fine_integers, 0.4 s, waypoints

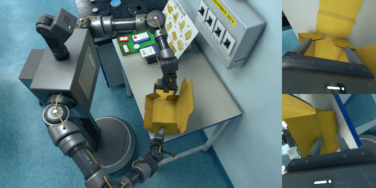R 507 -164 957, 19 78 -59, 1 -60 -80, 50. L 508 100 975, -9 -1 -100, 100 1 -9, 109. Base. Camera 484 -594 2121, -9 51 -86, 99 9 -5
50664,-16434,95706,-22102,929,-2249,4990,50804,10021,97513,-21612,-21894,1096,10902,0,0,0

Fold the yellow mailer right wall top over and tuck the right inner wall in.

50926,-16392,95532,-21980,954,-2216,5007,51791,10321,95232,-22294,-22582,-496,6902,-1,0,9
